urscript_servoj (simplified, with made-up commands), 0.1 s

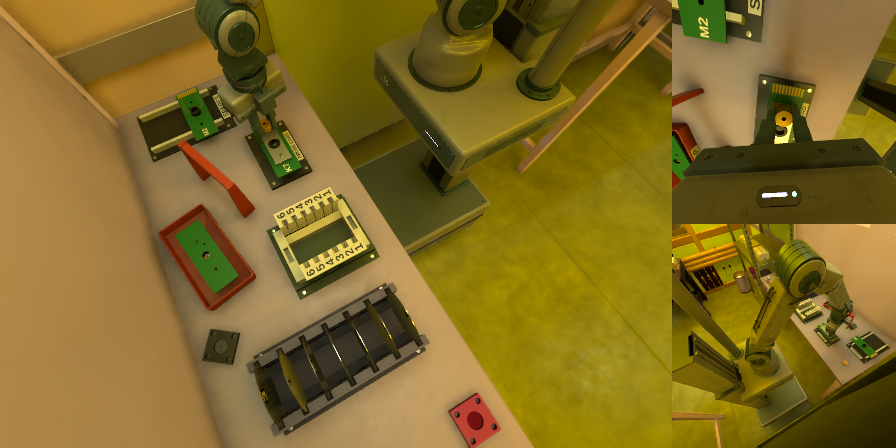R joints 22 25 21 119 -15 38 -96, 486 -33 911, 0 -1 -100, -96 -27 0, 22. Torso joints 507. Base. Camera 546 428 1440, -15 -35 -93, -88 47 -4
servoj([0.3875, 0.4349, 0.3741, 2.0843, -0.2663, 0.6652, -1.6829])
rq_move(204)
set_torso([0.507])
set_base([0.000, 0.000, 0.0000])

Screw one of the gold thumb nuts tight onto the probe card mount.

servoj([0.2778, 0.4242, 0.2435, 2.0892, -0.1831, 0.6420, -1.2424])
rq_move(255)
